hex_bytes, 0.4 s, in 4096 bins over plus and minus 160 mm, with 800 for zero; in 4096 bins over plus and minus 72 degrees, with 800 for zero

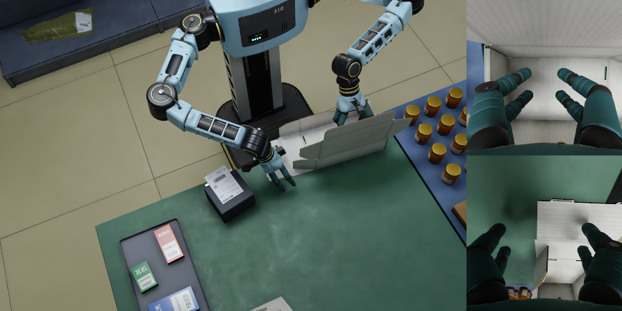R -25 1555 830, 32 94 7, -30 3 95, 102, tips 19 -59 131, 19 58 131, -19 59 131, -19 -60 131. L 213 1498 938, 12 90 -41, -96 0 -27, 34, tips 18 25 131, 19 -25 131, -19 -25 131, -19 25 131. Base. Camera 2368, -10 86 50, 99 12 0

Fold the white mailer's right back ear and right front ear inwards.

83C85A7FB7F27EE8333BB8008438018007BE8008007C98008008378006D0811A2A7FA7FE80DB07800800800800800800800800800800800800800800800
